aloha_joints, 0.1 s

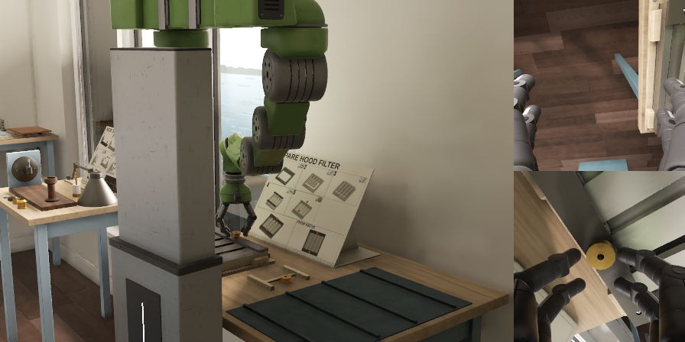R joints -63 42 5 43 144 110 61, 339 311 58, 1 0 -100, -84 55 0, 36, tips 18 -26 147, 18 26 147, -18 24 146, -18 -24 146. L joints 62 -17 67 63 119 149 134, 270 553 148, 0 0 -100, -23 -97 0, 126, tips 18 74 147, 18 -74 147, -18 -74 147, -18 74 147. Torso joints 791. Base. Camera -861 -1152 626, 65 74 -20, 75 -66 0
[1.080, -0.291, 1.173, 1.094, 2.083, 2.594, 2.341, 1.00, 0.018, 0.074, 0.147, 0.018, -0.074, 0.147, -0.018, -0.074, 0.147, -0.018, 0.074, 0.147, -1.102, 0.737, 0.091, 0.757, 2.515, 1.922, 1.060, 0.28, 0.018, -0.026, 0.147, 0.018, 0.026, 0.147, -0.018, 0.024, 0.146, -0.018, -0.024, 0.146, 0.791, 0.000, 0.000, 0.000]

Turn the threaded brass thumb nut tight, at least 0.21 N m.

[1.080, -0.291, 1.173, 1.093, 2.083, 2.595, 2.340, 1.00, 0.018, 0.074, 0.147, 0.018, -0.074, 0.147, -0.018, -0.074, 0.147, -0.018, 0.074, 0.147, -1.118, 0.714, 0.132, 0.739, 2.518, 1.921, 0.553, 0.28, 0.018, -0.026, 0.147, 0.018, 0.027, 0.147, -0.018, 0.025, 0.146, -0.018, -0.025, 0.146, 0.791, 0.000, 0.000, 0.000]
